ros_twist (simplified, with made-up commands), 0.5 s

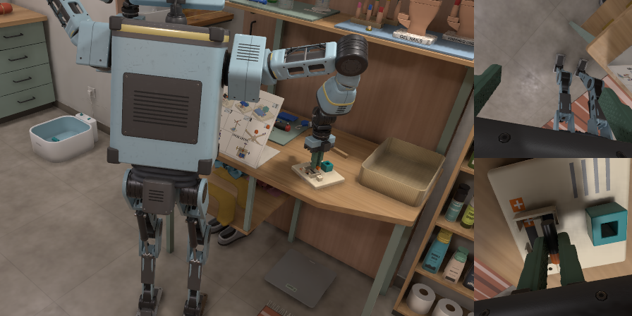R 96 -549 61, -4 -4 -100, 57 -82 1, 13. L 379 261 358, 0 0 -100, 0 -100 0, 110. Base. Camera -1281 -305 900, 85 4 -53, 10 -99 8

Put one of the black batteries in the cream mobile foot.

right_twist: {linear: {x: 0.003, y: 0.005, z: -0.034}, angular: {x: 0.02, y: -0.03, z: -0.01}}
right_gripper: {position: 0.010}
left_twist: {linear: {x: 0.000, y: 0.000, z: 0.000}, angular: {x: 0.00, y: 0.00, z: 0.00}}
left_gripper: {position: 0.110}
cmd_vel: {linear: {x: 0.000, y: 0.000}, angular: {z: 0.000}}
